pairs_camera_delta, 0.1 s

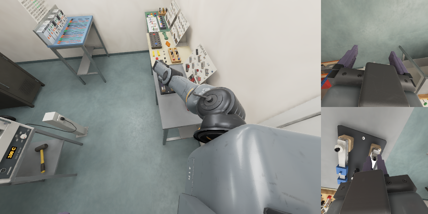R 30 -217 1058, 0 50 86, -80 52 -30, 18. L -469 560 489, 0 50 87, 22 -85 49, 94. Base. Head -77 60. Camera 1754, 0 -50 -87

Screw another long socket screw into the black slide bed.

R: position x=+0 y=+0 z=+0 rotation rx=+0.0 ry=-9.3 rz=-16.3 | L: position x=+0 y=+0 z=+0 | base forward=+0 left=+0 turn_left=+0.0 | head pan=+0.1 tilt=+0.0
